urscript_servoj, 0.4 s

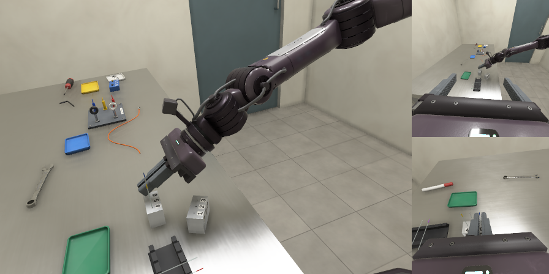R joints 71 -3 -93 48 -16 -16 -95, 707 187 65, 66 52 -54, 62 -78 0, 5. L joints 92 129 -86 106 -38 63 -125, 356 494 322, 71 -66 -24, -69 -71 -11, 110. Torso joints 690. Camera 430 529 397, 33 -81 -49, -94 -33 -9
servoj([1.2370, -0.0591, -1.6242, 0.8300, -0.2840, -0.2848, -1.6566]) # right
rq_move(244) # right
servoj([1.6116, 2.2598, -1.5013, 1.8437, -0.6568, 1.1004, -2.1855]) # left
rq_move(0) # left
set_torso([0.690])

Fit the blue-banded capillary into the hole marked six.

servoj([1.2851, 0.0573, -1.5866, 1.0488, -0.3552, -0.3759, -1.6098]) # right
rq_move(238) # right
servoj([1.6116, 2.2606, -1.5010, 1.8445, -0.6569, 1.1004, -2.1855]) # left
